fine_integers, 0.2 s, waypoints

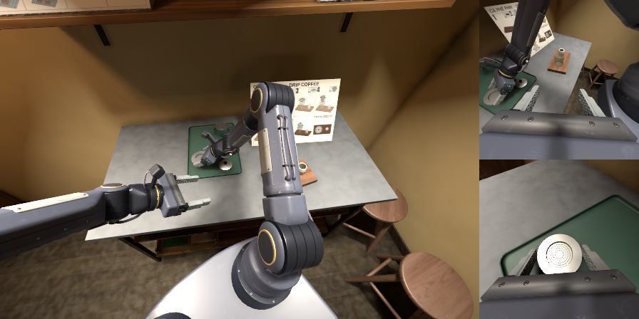R 608 -242 21, 60 39 -70, 55 -84 0, 89. L 333 -119 238, -10 -84 -53, -99 11 0, 79. Base. Camera 33 -45 764, 49 -36 -80, -59 -80 0
60790,-24159,2128,-25985,-7760,-10917,8889,33308,-11873,23808,14979,-16785,8336,7854,0,0,0

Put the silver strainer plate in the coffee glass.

60780,-24156,2123,-25988,-7771,-10929,8594,33319,-11877,23804,14980,-16785,8335,7854,3,-3,0
